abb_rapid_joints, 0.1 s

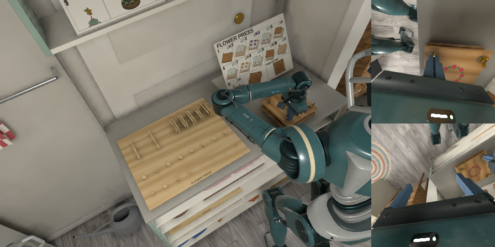R joints 156 51 -111 117 -41 101 -117, 286 -205 321, 0 0 -100, 0 100 0, 110. L joints 89 33 -86 125 -88 93 -166, 329 81 78, -1 0 -100, 98 20 -1, 2. Torso joints 344. Base. Camera -301 538 980, 62 0 -79, -15 -98 -12
T_ROB_R: MoveAbsJ [155.6,51.2,-111.3,117.0,-40.9,101.3,-116.9], vmax, fine, tool0;
T_ROB_R: g_MoveTo 110.0;
T_ROB_L: MoveAbsJ [89.4,33.1,-85.8,125.0,-87.8,93.3,-166.3], vmax, fine, tool0;
T_ROB_L: g_MoveTo 2.3;
Set_torso [343.7];
Set_base [0.0,0.0,0.0];

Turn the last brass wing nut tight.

T_ROB_L: MoveAbsJ [89.3,33.1,-85.8,125.0,-87.8,93.3,-166.7], vmax, fine, tool0;
T_ROB_L: g_MoveTo 1.3;
Set_base [-0.1,0.1,0.0];
